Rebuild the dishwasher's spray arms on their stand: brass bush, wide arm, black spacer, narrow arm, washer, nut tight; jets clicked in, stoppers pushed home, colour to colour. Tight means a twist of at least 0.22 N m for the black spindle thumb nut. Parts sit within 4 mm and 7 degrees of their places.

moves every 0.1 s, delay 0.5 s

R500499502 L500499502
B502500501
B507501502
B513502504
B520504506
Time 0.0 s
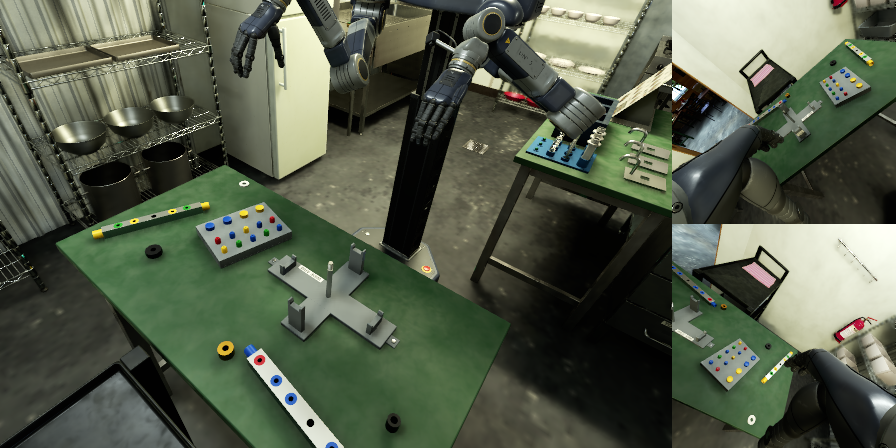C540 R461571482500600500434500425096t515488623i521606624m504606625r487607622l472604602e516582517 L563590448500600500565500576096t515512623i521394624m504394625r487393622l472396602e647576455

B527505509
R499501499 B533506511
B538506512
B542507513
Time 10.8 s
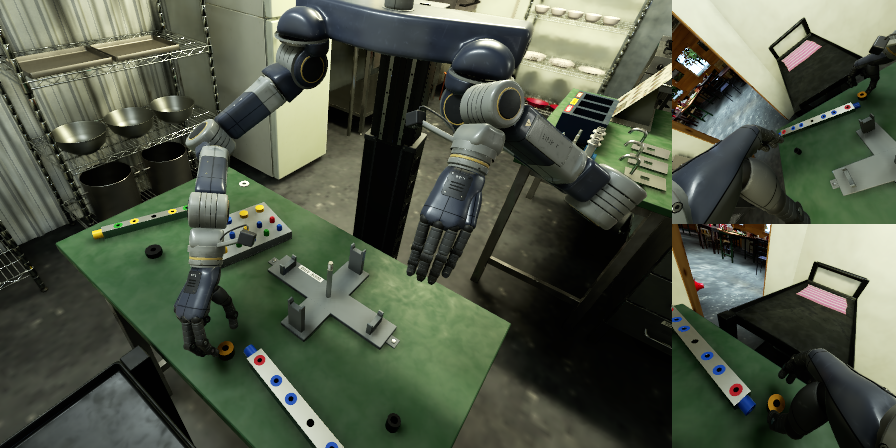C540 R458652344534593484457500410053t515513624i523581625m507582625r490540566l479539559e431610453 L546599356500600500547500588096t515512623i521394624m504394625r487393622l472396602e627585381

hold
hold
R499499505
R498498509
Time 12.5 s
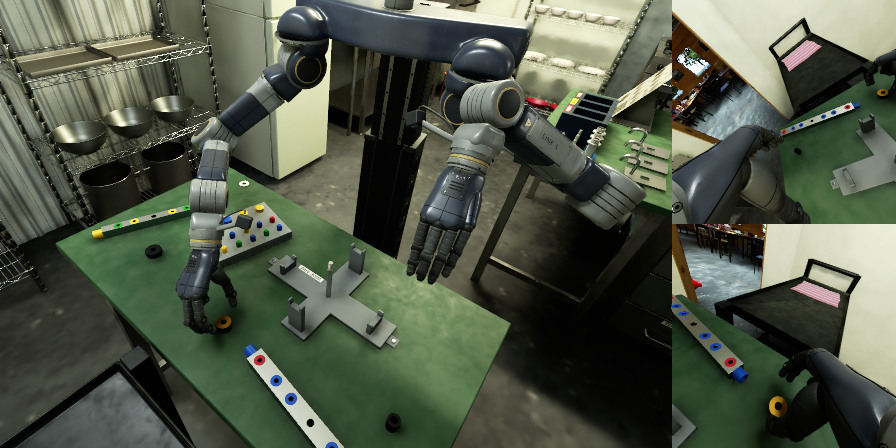C540 R454654358533593484456500410056t515511624i523582625m507582625r490540567l479539559e429615467 L546599356500600500547499588096t515512623i521394624m504394625r487393622l472396602e627585381

R499516504i500495500m500495500
R499517504t500505500i500495500m500495500l500500501
R500514502t500504500i500495500m500495500
R500511502t500504500i500495500m500495500
R501507501t500504500i500495500m500495500r500500499
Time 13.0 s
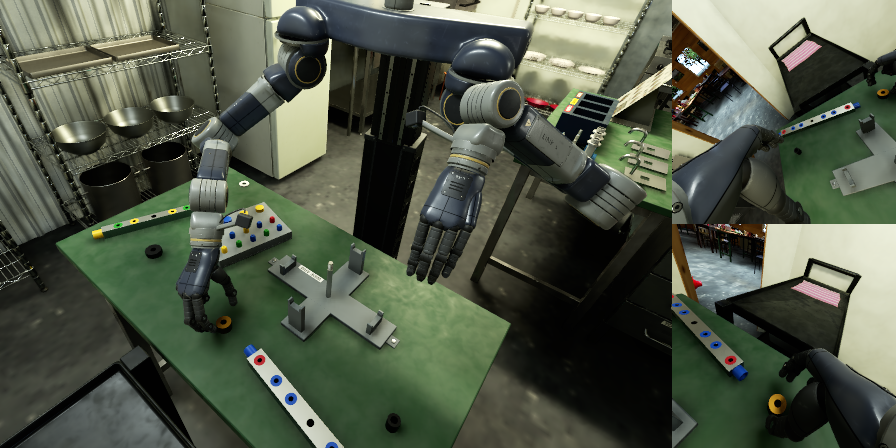C540 R453654359533593484456500410056t515511624i523582625m507582625r490540567l479539559e429615468 L546599356500600500547499588096t515512623i521394624m504394625r487393622l472396602e627585381

R500503501t500504500i500495500m500495500
Rt500504500i500495500m500495500
Rt500504500i500495500m500495500
Rt500504500i500495500m500495500
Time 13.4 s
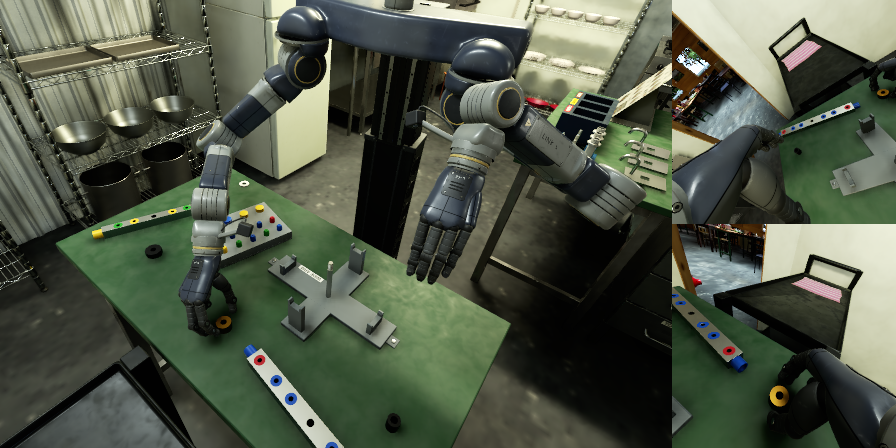C540 R453661360534593484456500410043t515517624i523575625m506576625r490540567l478539560e431618469 L546599356500600500547500588096t515512623i521394624m504394625r487393622l472396602e627585381

Rt500504500i500495500m500495500
Rt500505500i500499500m500495500
Rt500503499i500498499m500499499
Rt500510497i499495498m499497498r500500498l501500498
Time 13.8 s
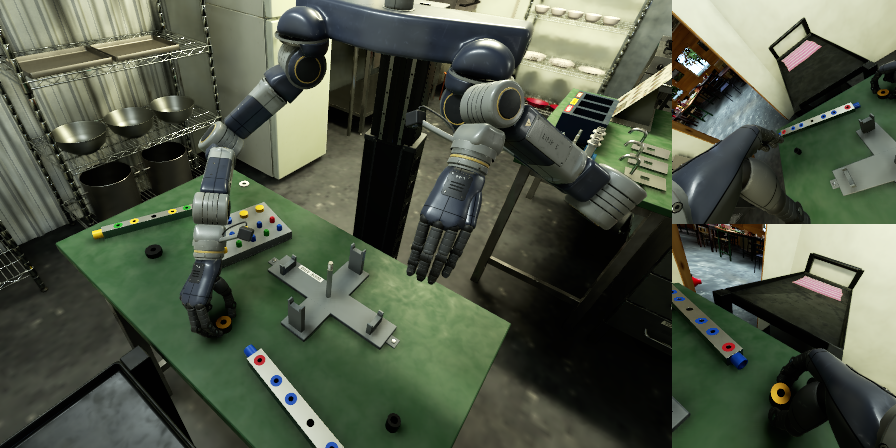C540 R453662360533593484456500410032t515522624i523569625m507569625r490540566l478539560e432618470 L546599356500600500547500588096t515512623i521394624m504394625r487393622l472396602e627585381

Rt501516496i499492498m499494498r500500497
Rt501512497i499494498m499495498r500500497l501500497
R500499501r500500497
R500497501t501512497i499493498m500494498r500500497l501500497
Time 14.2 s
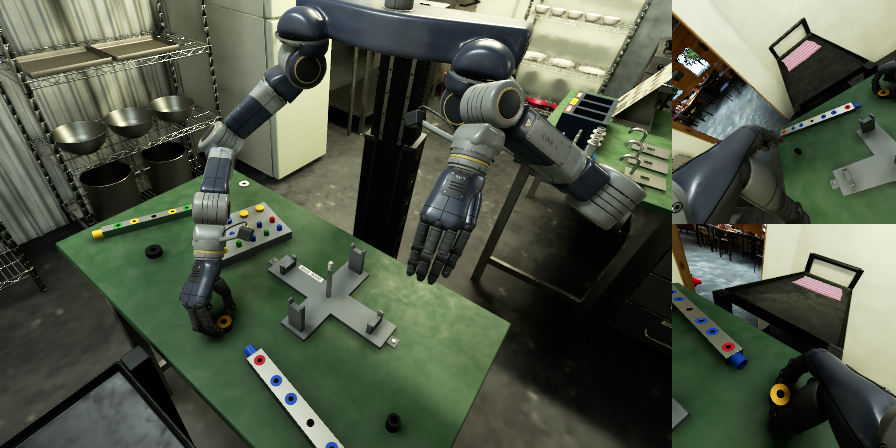C540 R453662360533593484456500410027t515524625i524566626m507566626r490540566l478539560e432618470 L546599356500600500547499588096t515512623i521394624m504394625r487393622l472396602e627585381

R500493501r500500497
R503486502499498500500r500500497l500501498e494493498
R507480504499497500500r500501497l500500498e491491498 L500499502
R515475507500493500500e492491498
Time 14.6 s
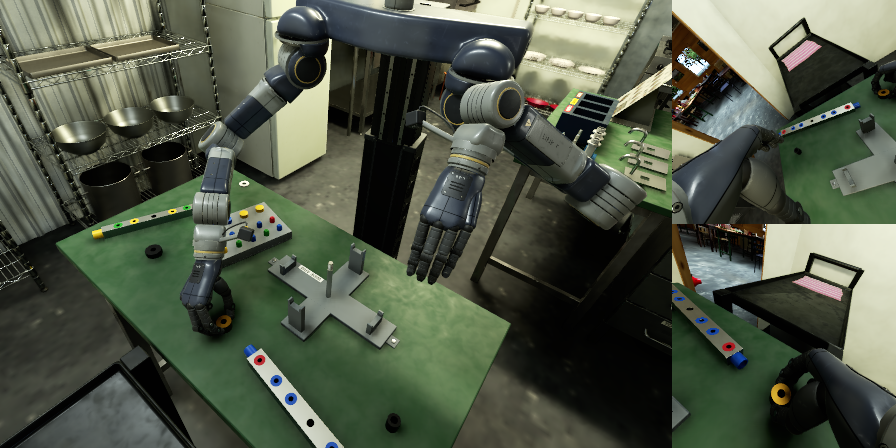C540 R453662360533593484456500410025t515526624i523565625m506566625r490540563l479539557e432618470 L546599356500600500547499588096t515512623i521394624m504394625r487393622l472396602e627585381

R524473511500489500500t502514497r500501498l500501498e493490498
R530472513500486500500t502515496i499492498m500493498
R535472515500484500500t502516496r499501499
R538472515500483500500m499492497l500501499
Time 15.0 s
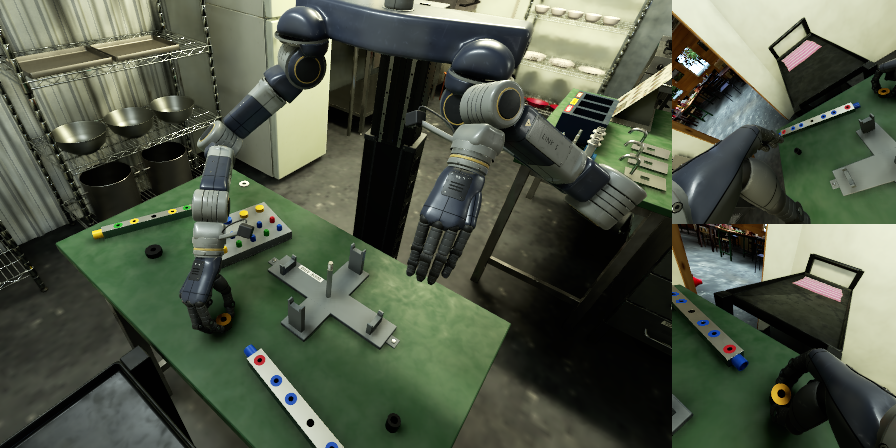C540 R454660360534593484457500410025t515526624i523565625m506566625r490540560l479539555e430617469 L546599356500600501547499588096t515512623i521394624m504394625r487393622l472396602e627585381

R538474515500483500500r500501499
R538477516501483499500e494487487
R538478516501483499500
R538480516500483500500r499501499
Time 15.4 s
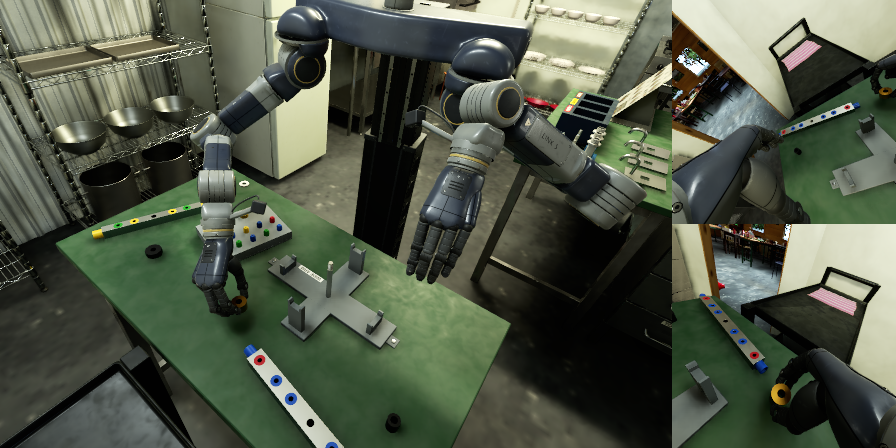C540 R465647365536593490474500403024t515526624i523565625m507566625r490541557l479540552e426612469 L546599356500600500547499588096t515512623i521394624m504394625r487393622l472396602e627585381

R538483516500483500500
R535486515500484499500
R532489513500485500500
R527493511500488500500e503493485
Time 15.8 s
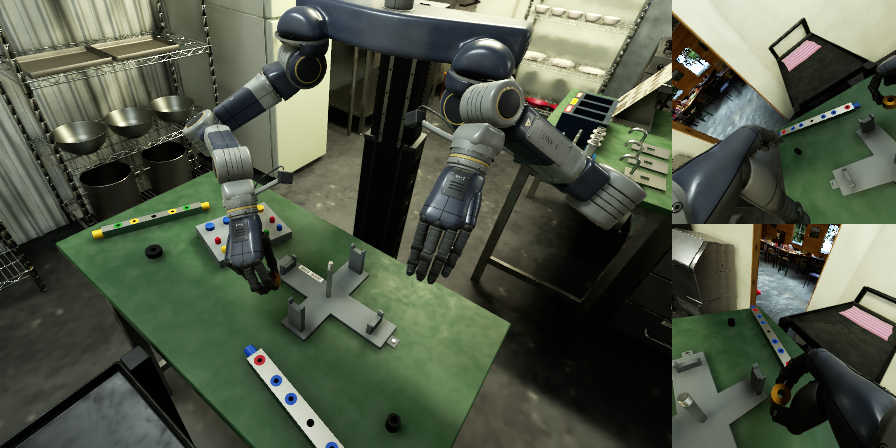C540 R482636372537593500500500400024t515526624i523565625m506565625r490542556l478541551e424607463 L546599356500600500547499588096t515512623i521394624m504394625r487393622l472396602e627585381

R521496510500491499500
R513501507500494499500
R506505504500497500500
R502506502
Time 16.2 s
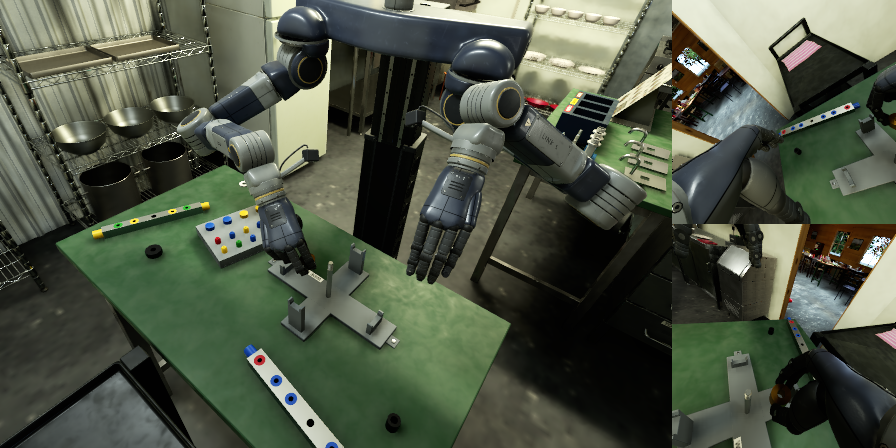C540 R499629378536593510525500403024t515526624i523565625m506565625r489542556l478541551e425604456 L546599356500600500547499588096t515512623i521394624m504394625r487393622l472396602e627585381

R500504501
R500502501
hold
hold
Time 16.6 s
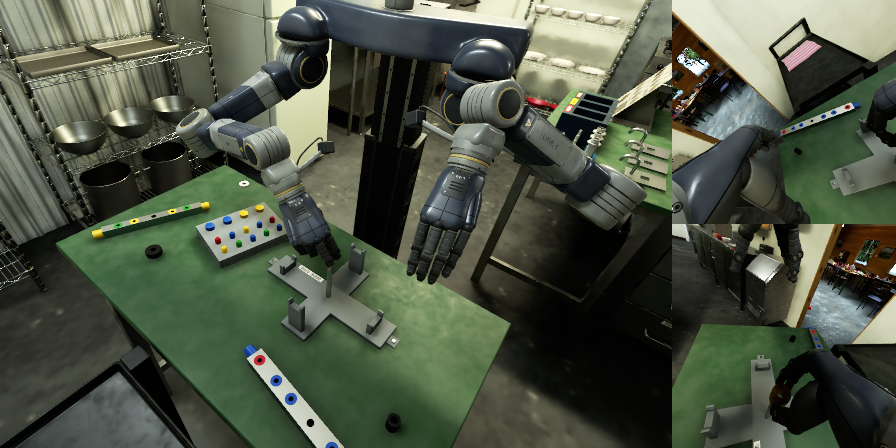C540 R507629382534593514537500407024t515526624i523565625m506565625r489542556l478541551e427603453 L546599356500600500547499588096t515512623i521394624m504394625r487393622l472396602e627585381

hold
R500501500499499500500
R500504500
R500505500
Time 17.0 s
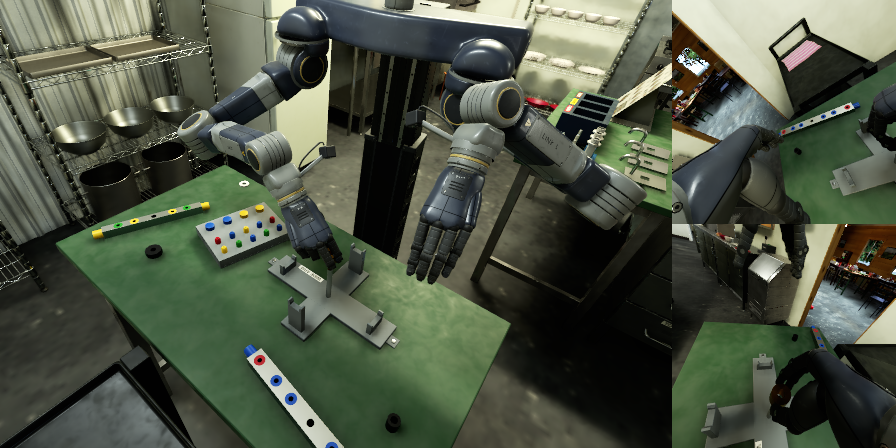C540 R507631382534593514538500407024t515526624i523565625m506565625r489542556l478541551e427604453 L546599356500600500547499588096t515512623i521394624m504394625r487393622l472396602e627585381

R500504501
R500504501
R500504501
hold
hold
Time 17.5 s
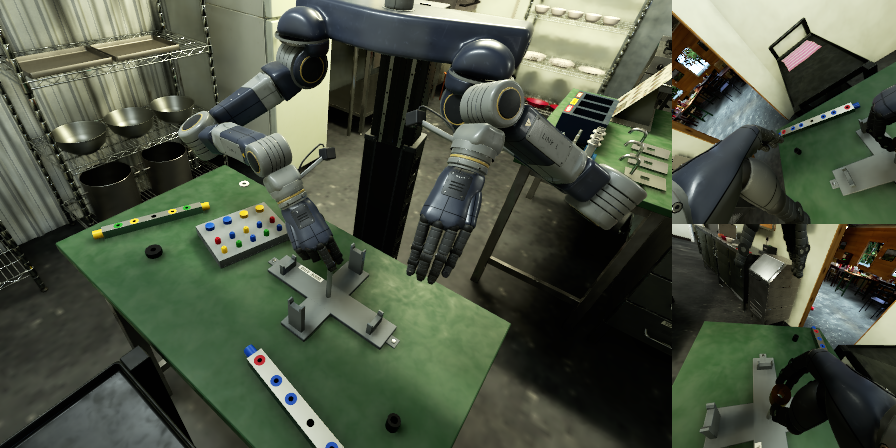C540 R507632381534593514539500408024t515526624i523565625m506565625r489542556l478541551e427605453 L546599356500600500547499588096t515512623i521394624m504394625r487393622l472396602e627585381

hold
R500509502
R500519502
R499525501e503509506
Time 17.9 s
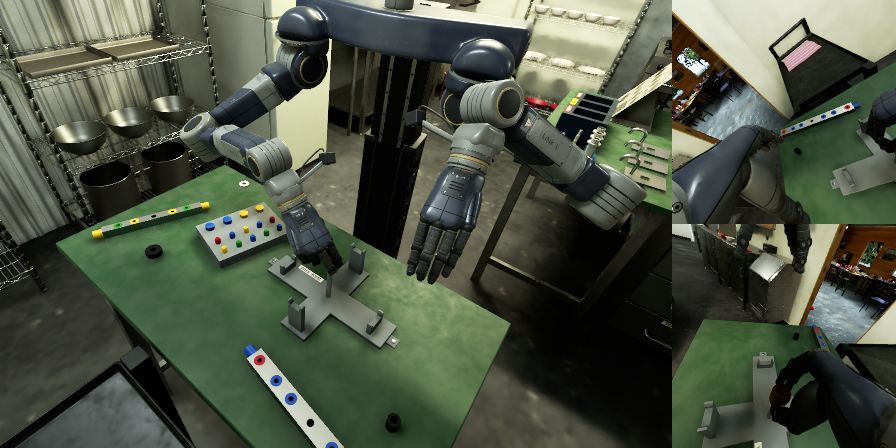C540 R507634381534593514539500408024t515526624i523565625m506565625r489542556l478541551e428606454 L546599356500600500547499588096t515512623i521394624m504394625r487393622l472396602e627585381

R499528501e503509507
R500529501
R500528501
R500527502t500516496i499491498m501493498r500501500
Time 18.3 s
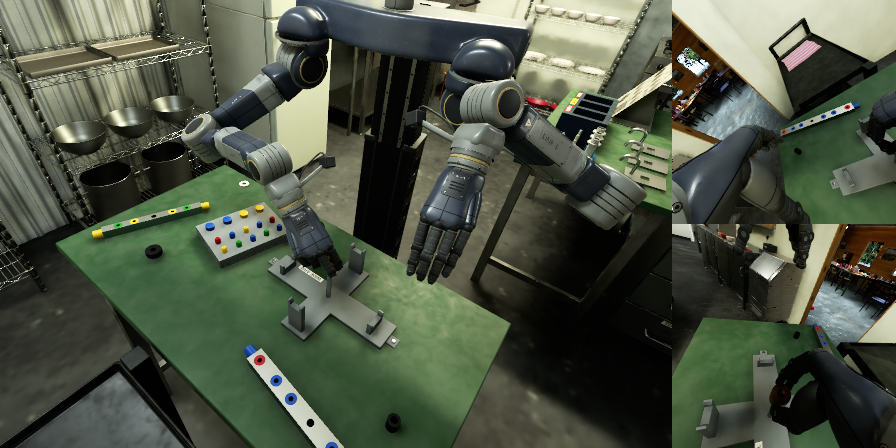C540 R508638381534593514539500408024t515526624i523565625m506565625r489542556l478541551e429608455 L546599356500600500547499588096t515512623i521394624m504394625r487393622l472396602e627585381

R500524502
R500517501
R499510501
R499504501
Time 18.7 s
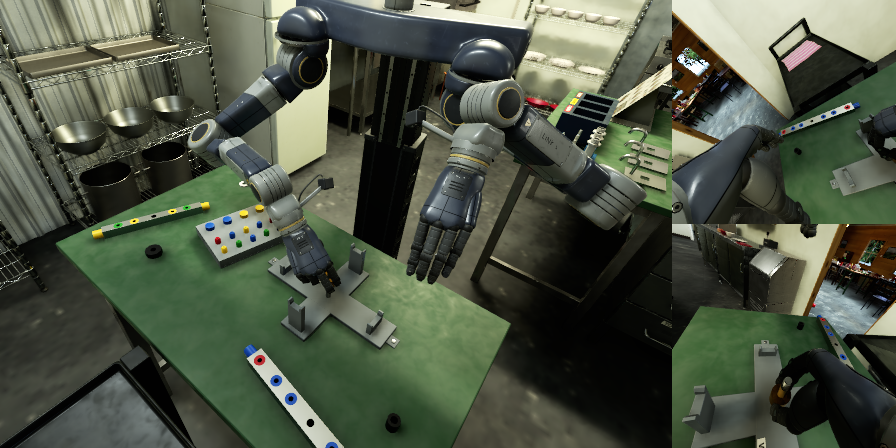C540 R507651381534593514539500408024t515526624i523565625m506565625r489542556l478541551e431613459 L546599356500600500547499588096t515512623i521394624m504394625r487393622l472396602e627585381

R500501501t503516496m499492497
hold
hold
hold
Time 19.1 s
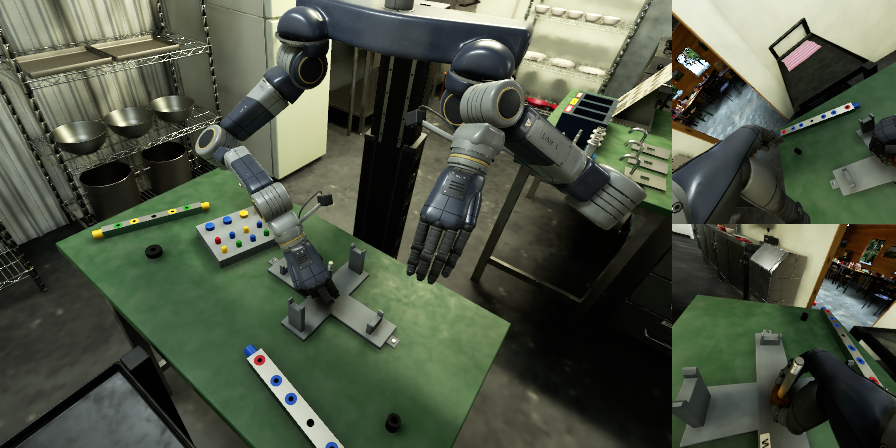C540 R507660381534593514539500408024t513526624i524564625m507566625r490543556l478541551e433617461 L546599356500600500547499588096t515512623i521394624m504394625r487393622l472396602e627585381

hold
hold
Li501500500r500508501l500501501
Li502500500m501500500r500538496l502520507
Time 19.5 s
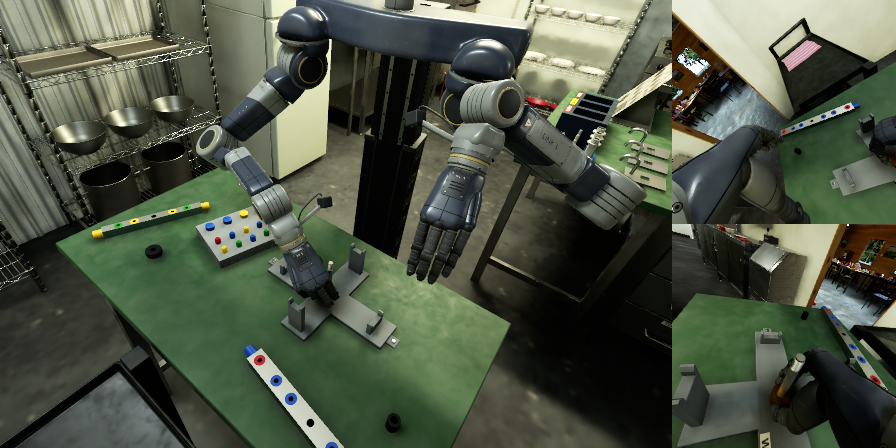C540 R507660381534593514539500408024t514526624i524564625m507566625r490543556l478541551e433617461 L546599356500600500547500588096t515512623i521394624m504394625r487393622l472396602e627585381

Li502500500m502500500r502563471l505552498
Rt504516496 Lr502552450l507562471
Lr502524452l505539452
Lr501504474l501512463
Ll500499483
hold
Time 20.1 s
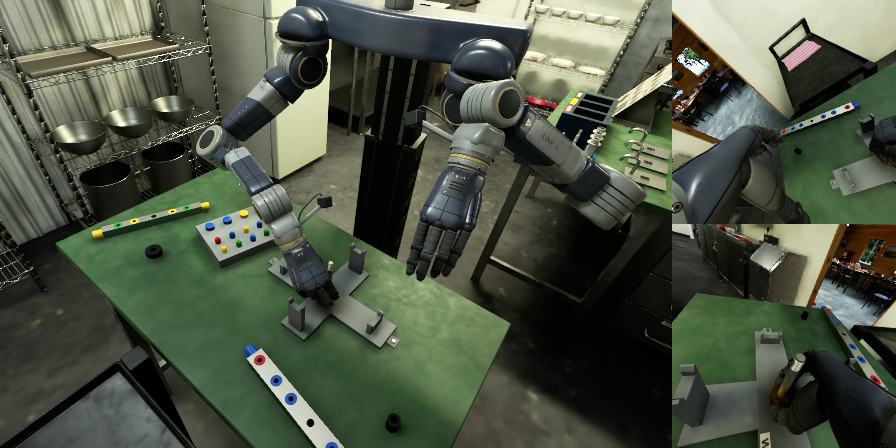C540 R507660381534593514539500408024t514526624i524564625m507566625r490543556l478541551e433617461 L546599356500600500547499588096t515512623i523395624m505394625r487436615l474422609e627585381

Rt501508498i499496499m500496499 L499500500t500492501i500511501m500508500r500500499
Rt499500500i500499500m500499500 L497502498500501501500t500488501i500515501m500512500
Rt500499500i500501500m500502500 L492506493501502502500t500487501i501513500m500512500
Rt500498500i500503500m500503500 L487510488502503503500t500488500i501511500m500512500
